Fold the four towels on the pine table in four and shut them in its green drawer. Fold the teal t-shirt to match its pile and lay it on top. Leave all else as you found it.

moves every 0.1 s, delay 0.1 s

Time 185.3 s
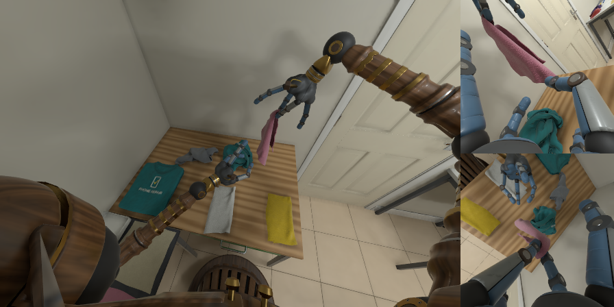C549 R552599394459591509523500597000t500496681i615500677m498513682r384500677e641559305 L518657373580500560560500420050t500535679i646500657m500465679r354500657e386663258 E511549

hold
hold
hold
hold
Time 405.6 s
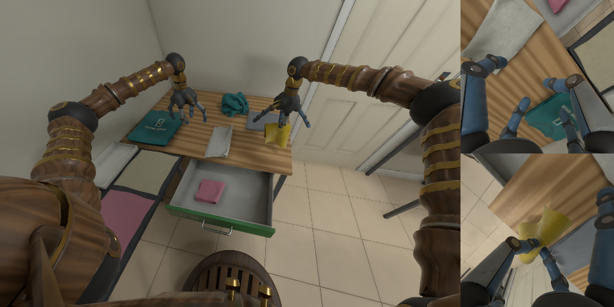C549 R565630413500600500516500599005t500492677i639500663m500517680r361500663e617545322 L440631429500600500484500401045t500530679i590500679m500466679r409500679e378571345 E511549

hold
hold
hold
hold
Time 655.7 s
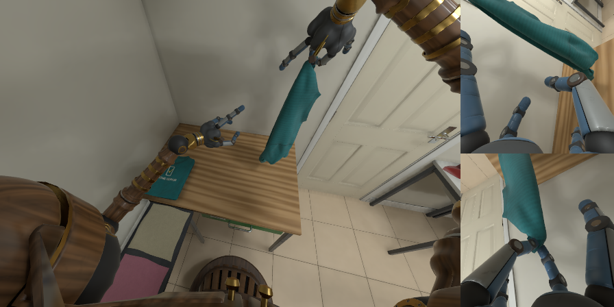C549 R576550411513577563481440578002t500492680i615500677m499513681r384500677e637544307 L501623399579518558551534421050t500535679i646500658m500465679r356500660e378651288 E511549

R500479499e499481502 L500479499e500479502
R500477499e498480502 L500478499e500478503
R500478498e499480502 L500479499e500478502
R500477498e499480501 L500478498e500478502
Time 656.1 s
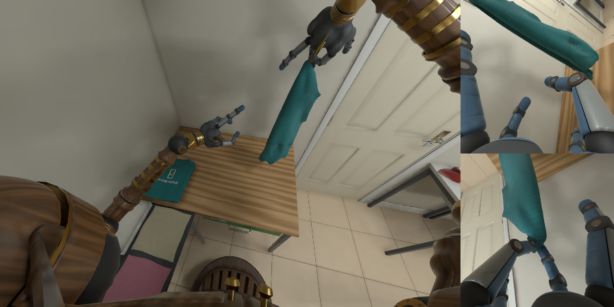C549 R576550411513577563481440578002t500492680i615500677m499513681r384500677e637544306 L501623399579518558551534421050t500535679i646500658m500465679r356500660e378651288 E511549

R500477498e499480501 L500478498e500478502
R500478498e499480502 L500478498e500478502
R500479498e499480501 L500479499e500478502
R500478498e499480502 L500478499e500478503
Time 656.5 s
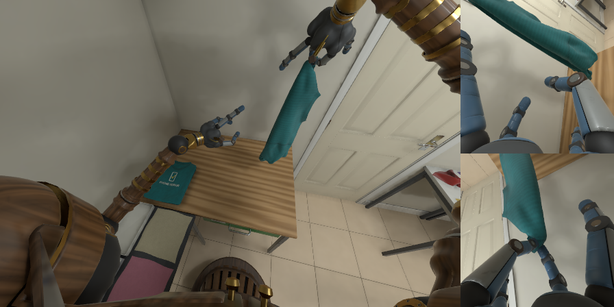C549 R576550411513577563481440578002t500492680i615500677m499513681r384500677e637544306 L501624399579518558551534421050t500535679i646500658m500465679r356500660e378651288 E511549

R500477498e498480502 L500477498e500478503
R500477498e498480502 L500478498e500478503
R500479498e499481502 L500479499e500479502
R500482498e500482501 L500482499e500479501
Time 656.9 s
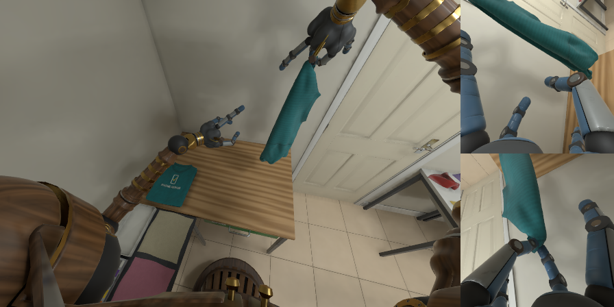C549 R576550411513577563481440578002t500492680i615500677m499513681r384500677e637544306 L501623399579518558551534421050t500535679i646500658m500465679r356500660e378651288 E511549

R500486498e500486501 L500487498e500481500
R500491498e499492502 L500492498e500489501
Le501496502
hold
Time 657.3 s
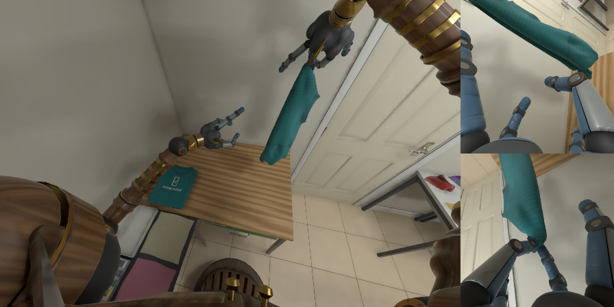C549 R576552411513577563481440578002t500492680i615500677m499513681r384500677e637545306 L501625399579518558551534421050t500535679i646500658m500465679r356500660e378651287 E511549

hold
hold
hold
hold
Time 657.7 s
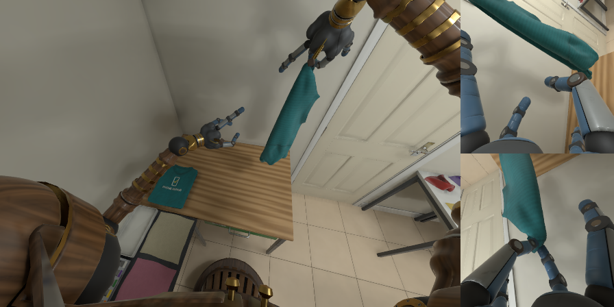C549 R576552411513577563481440578002t500492680i615500677m499513681r384500677e637545306 L501625399579518558551534421050t500535679i646500658m500465679r356500660e378651287 E511549

hold
hold
hold
hold
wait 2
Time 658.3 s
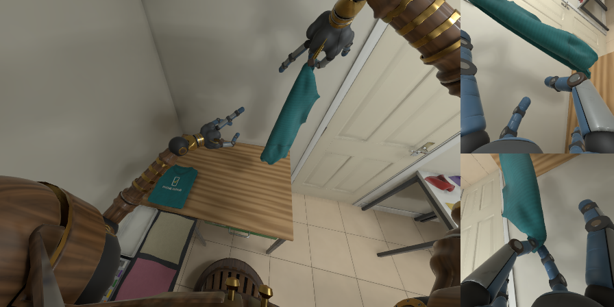C549 R576552411513577563481440578002t500492680i615500677m499513681r384500677e637545306 L501625399579518558551534421050t500535679i646500658m500465679r356500660e378651287 E511549

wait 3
R499499499501503502500 L501500497500499499500
R498500499501506504500 L502501496500499498500
R497500499500509507500 L502503495499498497500
R497500500500511509500 L502504494499498497500
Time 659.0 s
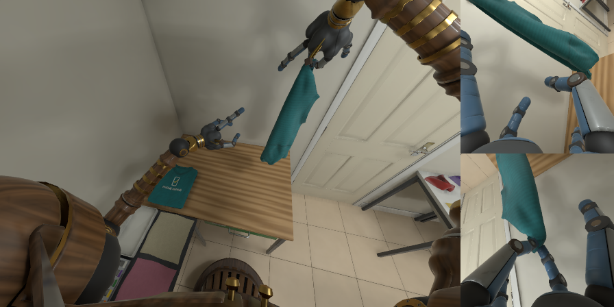C549 R576552412514577562491439578002t500492680i615500677m500513681r384500677e636546308 L502626398579516559553532421050t500535679i646500658m500465679r356500660e380654284 E511549

R496501501500512509500 L503505493500498497500
R496501501501513509500 L504505494500498497500
R496501500501513510500 L504505494499498497500
R496501500501513510500e494503506 L503505493499498496500
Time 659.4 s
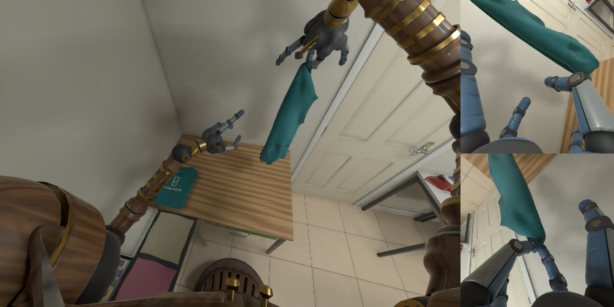C549 R574553413514579560516439577002t500492680i615500677m500513681r384500677e633549311 L503628396578513562557529423050t500535679i646500658m500465679r356500660e385659279 E511549

R496501501500513509500e495494503 L503505493499498496500
R496500500500513509500e496488501 L504504493499498497500
R496500500501512510500e496494502 L503504493499498497500
R497501500501512510500e495502505 L503504493500498497500
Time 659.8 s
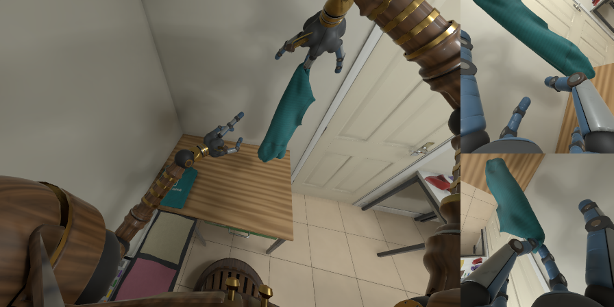C549 R572554414514581557539442572001t500492680i615500677m501513681r384500677e632545311 L504631393576509564561524424050t500535679i646500658m500465679r356500660e390663272 E511549

R497501500500513510500 L503505494500498497500
R496501501500513510500 L504505494499498497500
R496502501501512510500e496498503 L504505493499499497500
R496500501501512509500e498489499 L504504493500499496500
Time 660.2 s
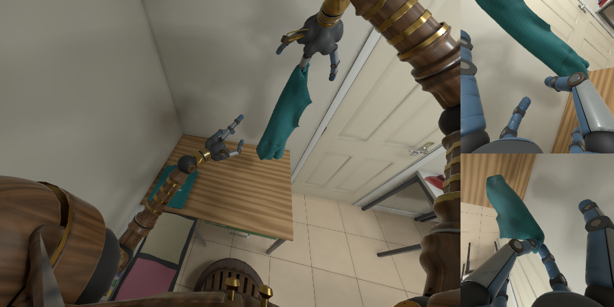C549 R571556415512583555561450562001t500492680i615500677m502513681r384500677e630546313 L506633391575506566564520426050t500535679i646500658m500465679r356500660e394666267 E511549

R496499500501513509500e497493501 L504504493500498496500e506504493
R496500499501513510500e495502505 L505505493499498497500e505503495
R496501500500513509500e493505507 L506505493499498497500e505502497
R496502501500513508500e492504508 L507505494499498497500e506503497
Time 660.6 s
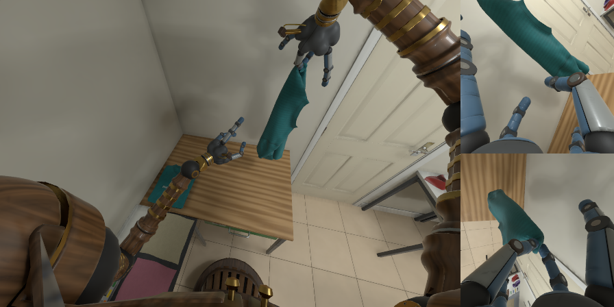C549 R569556416511584553578460547001t500492680i615500677m502513681r384500677e628545315 L508635389573502568567516428050t500535679i646500658m500465679r356500660e395667263 E511549

R496502501500513508500e492503507 L509505494500499497500e507504497
R496501501500513508500e494496503 L510505494500499497500e509504497
R496501500500514508500e496489501 L510505493500498497500e509504496
R496500499501514508500e495492502 L510504493500498496500
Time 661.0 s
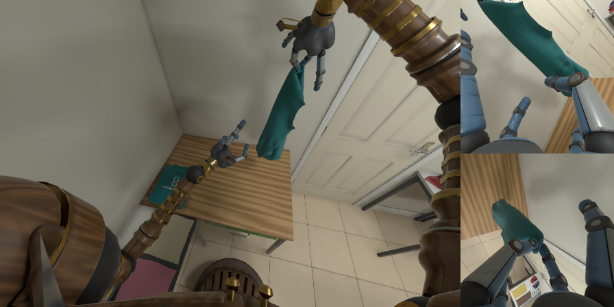C549 R567557417512586550591470529001t500492680i615500677m503513681r384500677e626543315 L512638387572499570569513429050t500535679i646500658m500465679r356500660e398669260 E511549

R496501500501514508500e494501505 L509505493499499496500
R496501501500513508500e492504507 L510505494499499497500e510503497
R496501501500513508500e492504507 L510505494500498497500e510504497
R496502501500514508500e493504506 L510505494500498497500e511505496
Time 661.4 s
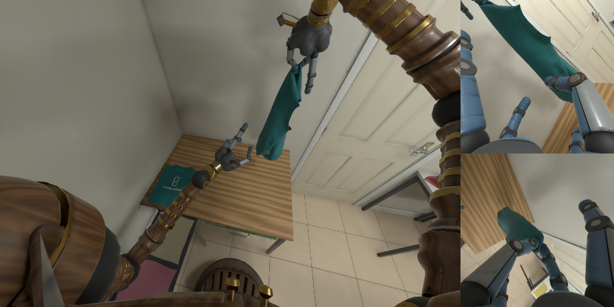C549 R566558418512587548598482509001t500492680i615500677m504513681r384500677e624543318 L517640385570496571572508431050t500535679i646500658m500465679r356500660e402670257 E511549

R496502501500514508500e494496503 L510505494499499497500e510504496
R496501500500514508500e497490500 L510505493500499496500e509503498
R496500499500513508500e496494501 L510505493500498496500e506502499
R496500500500513508500e495501504 L510504493500498497500e505501501
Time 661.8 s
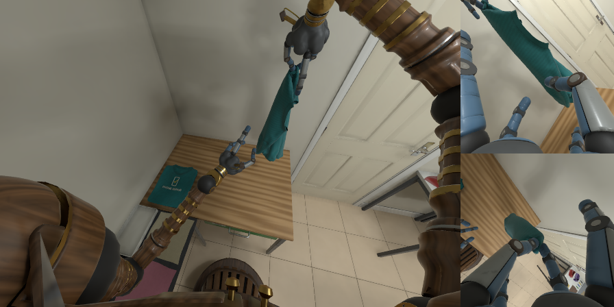C549 R564560418511588545599494488001t500492680i615500677m504512681r384500677e622541318 L521642383568492573573504432050t500535679i646500658m500465679r356500660e406672255 E511549

R496501501501514508500e494505506 L510505493499499497500e505501502
R496502501501513508500e494506506 L509506494499499497500e504502502
R497501500500510506500e494504505 L507504495500499497500e504502502
R497500500500508504500 L506502495e503501502
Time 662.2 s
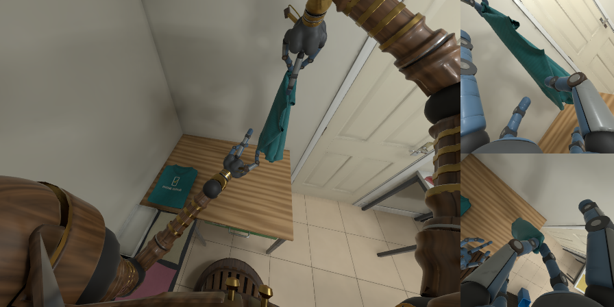C549 R563561419509590544595505469001t500492680i615500677m505512681r384500677e620542319 L525644381566490574575500434050t500535679i646500658m500465679r356500660e407672255 E511549

L502500497500499499500e502500503
R499499498500501501500 Le501500503
hold
L500500498
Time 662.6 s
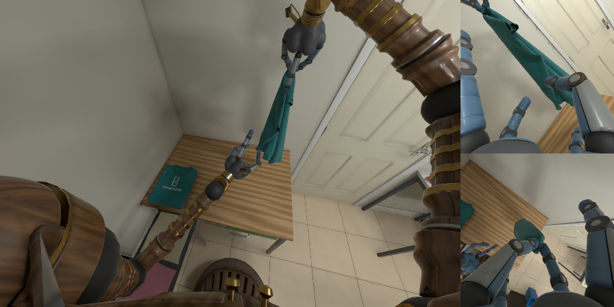C549 R563561420509590543593507465001t500492680i615500677m505512681r384500677e620543320 L526645381565489575575499434050t500535679i646500658m500465679r356500660e408672255 E511549

hold
hold
hold
hold
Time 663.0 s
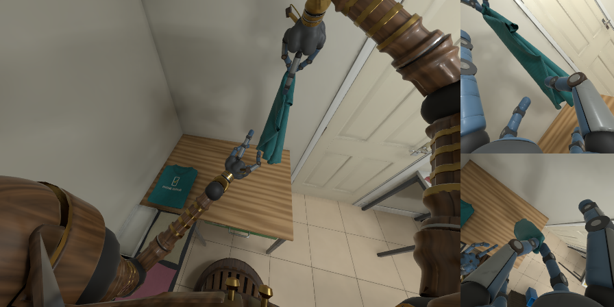C549 R563561420509590543594507465001t500492680i615500677m505512681r384500677e620543320 L526645381565489575575499434050t500535679i646500658m500465679r356500660e408672255 E511549

L499499498
R499498498 L498499497
hold
hold
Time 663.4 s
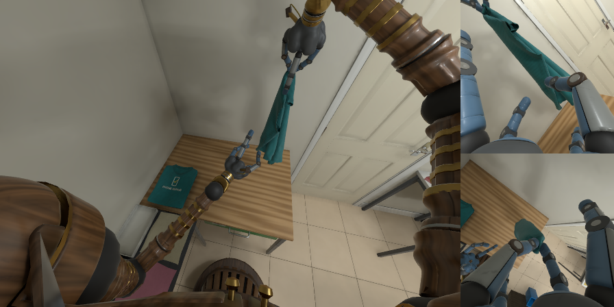C549 R562561420509590543594507465001t500492680i615500677m505512681r384500677e620543320 L525645380565489575575499434050t500535679i646500658m500465679r356500660e407672254 E511549

hold
R499499498
hold
hold
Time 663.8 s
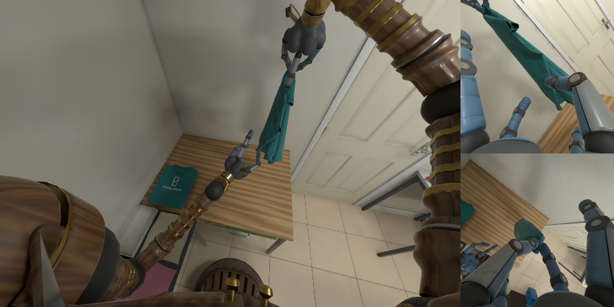C549 R562561420509590543594507465001t500492680i615500677m505512681r384500677e620543320 L526645380565489575575499434050t500535679i646500658m500465679r356500660e407672254 E511549

hold
hold
hold
hold
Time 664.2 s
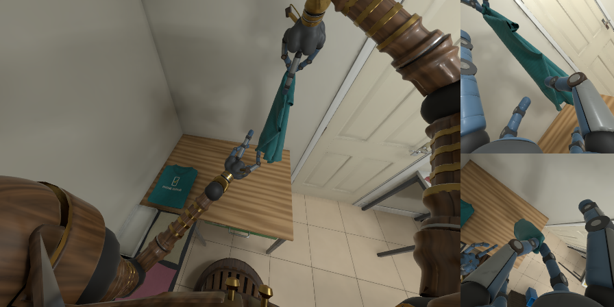C549 R562561420509590543594507465001t500492680i615500677m505512681r384500677e620543320 L526645380565489575575499434050t500535679i646500658m500465679r356500660e407672254 E511549

hold
hold
hold
hold
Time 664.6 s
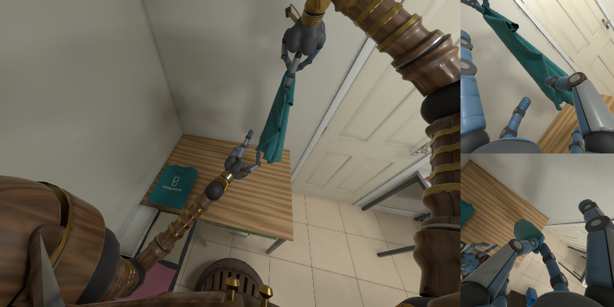C549 R562561420509590543594507465001t500492680i615500677m505512681r384500677e620543320 L526645380565489575575499434050t500535679i646500658m500465679r356500660e407672254 E511549

hold
hold
hold
hold
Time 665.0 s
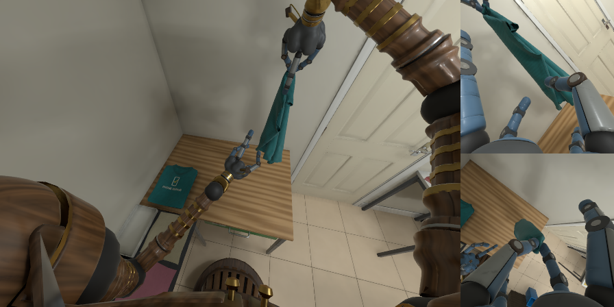C549 R562561420509590543594507465001t500492680i615500677m505512681r384500677e620543320 L526645380565489575575499434050t500535679i646500658m500465679r356500660e407672254 E511549

hold
hold
hold
hold
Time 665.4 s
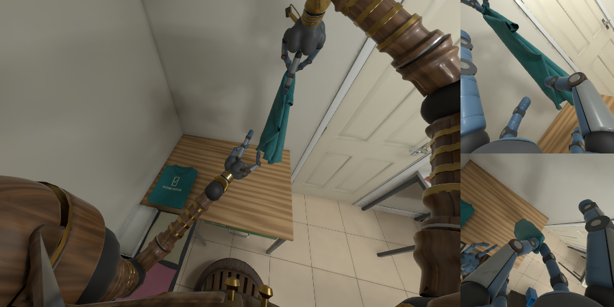C549 R562561420509590543594507465001t500492680i615500677m505512681r384500677e620543320 L526645380565489575575499434050t500535679i646500658m500465679r356500660e407672254 E511549

hold
L500500499
R499498500500502502500 L500499502502501500500
R498498503500503503500 L501499506505502500500
R497498506499504505500 L503500511508503500500
R497497508499506506500 L503499514509504499500
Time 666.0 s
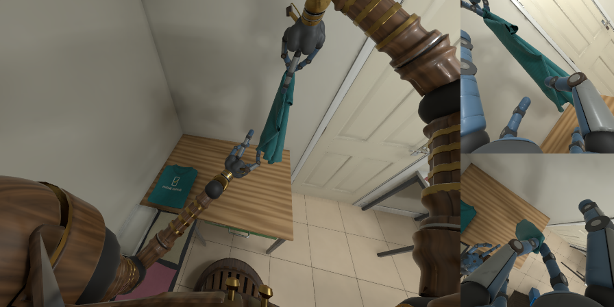C549 R562561422506591542592511462001t500492680i615500677m505512681r384500677e618543321 L526645384567484572573504432050t500535679i646500658m500465679r356500660e407672259 E511549

R497497509499506507500 L503499516510503498500
R496497508499506508500 L503499516511500498500
R497497508499507508500 L504499514510497497500
R498496507499507507500 L505499513508496497500
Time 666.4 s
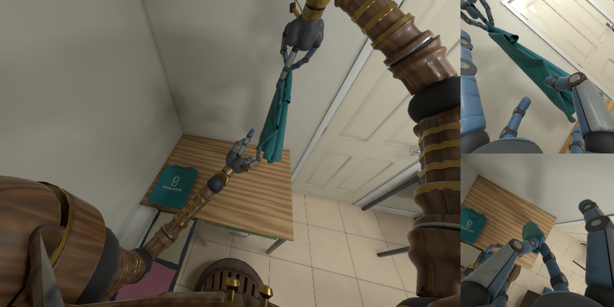C549 R560560426500592539585521452000t500492680i615500677m505512681r384500677e615544323 L528644391567472568573512433050t500535679i646500658m500465679r356500660e414673262 E511549

R498497506499506507500 L505498513506494496500
R497498506499505506500 L505499511504492495500
R497498505500504504500 L504499508501492495500
R498498503500503503500 L503498506498493495500
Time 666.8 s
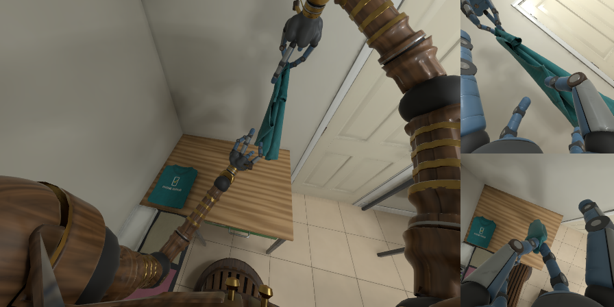C549 R559560429495592538579527445000t500492680i615500677m505512681r384500677e611545325 L530644397558463573580511441050t500535679i646500658m500465679r356500660e430676259 E511549

R498498502500502503500 L503497504497493495500
R498498502500502502500 L503498502497494495500
R498498501500502502500 L503500501497494495500
R498498502500502502500e495498502 L502499503497493495500
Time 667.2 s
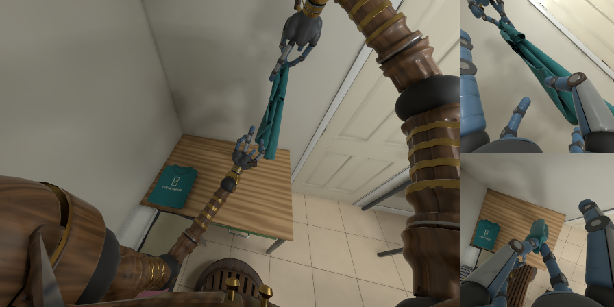C549 R559559431492592537576530442000t500492680i615500677m505512681r384500677e610545326 L531643399548462579586502449050t500535679i646500658m500465679r356500660e436677258 E511549

R498498503500503503500e495497502 L503498504497492494500
R498498503500503504500 L504498505496491496500
R497498503500504504500 L505498507495491499500
R497498504499504505500 L504498508495491501500
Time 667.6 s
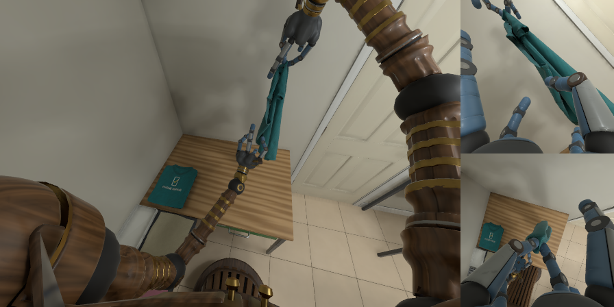C549 R558559433489592537571533438000t500492680i615500677m505512681r384500677e609545327 L533643403536465586591495460050t500535679i646500658m500465679r356500660e443677259 E511549

R497497505499504505500 L504498508495490501500
R497498506499505505500 L504498508494491503500e530497500
R497498505500505505500 L505497508493493504500e533496497
R497498504500504504500 L505497508491493505500e538495494
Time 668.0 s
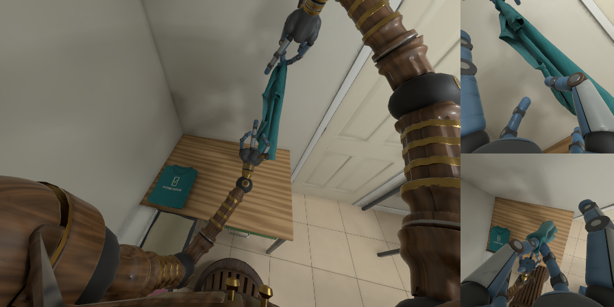C549 R557559436484592536564537433000t500492680i615500677m506512681r384500677e607545328 L534642407526473593596496472050t500535679i646500657m500465679r356500660e453676259 E511549

R497497504500504504500 L504498507491494505500e541494492
R497497503500503504500 L503498506493495504500e538493492
R497498502500502503500 L502498504495496503500e532493494
L500498502497497502500e521495497
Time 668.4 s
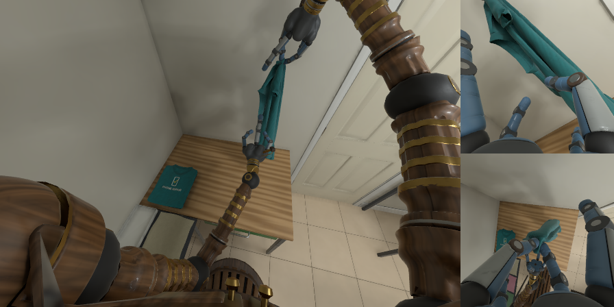C549 R556558438481591536559540430000t500492680i615500677m506512681r384500677e605545329 L536643411520485597598499480050t500535679i646500657m500465679r356500660e466674256 E511549

R498499499500501500500
hold
hold
hold
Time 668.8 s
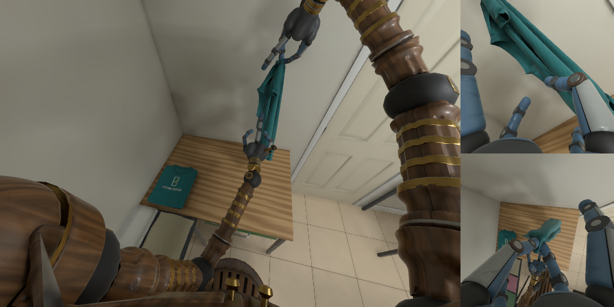C549 R556558438481591536558540429000t500492680i615500677m506512681r384500677e605545329 L536642411519486597598500481050t500535679i646500657m500465679r356500660e468673255 E511549

hold
hold
R498499499
hold
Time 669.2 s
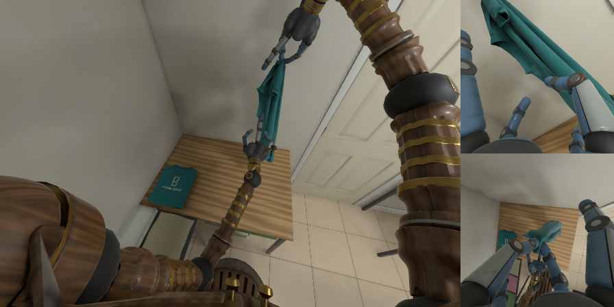C549 R556558439481591536558540429000t500492680i615500677m506512681r384500677e605545329 L536642411519486597598500481050t500535679i646500657m500465679r356500660e468673255 E511549

hold
hold
hold
hold
